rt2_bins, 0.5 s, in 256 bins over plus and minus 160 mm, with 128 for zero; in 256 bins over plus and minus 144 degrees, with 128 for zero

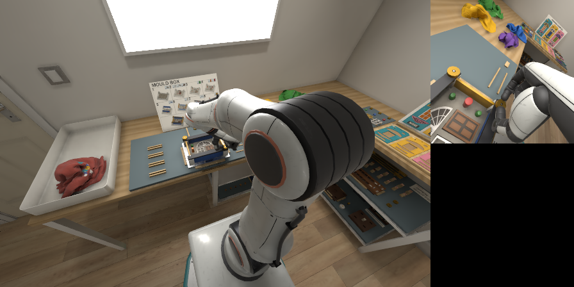R 476 -92 84, 0 0 -100, 3 -100 0, 7, tips 25 47 154, 25 86 157, 9 64 89, -14 61 79, -31 59 72. Base. Camera 16 130 669, 64 -23 -74, -34 -94 0

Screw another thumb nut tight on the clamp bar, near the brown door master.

0 129 131 127 128 127 72 255 128 128 128 128 128 128 128 128 128 128 128 128 128 128 128 128 128 128
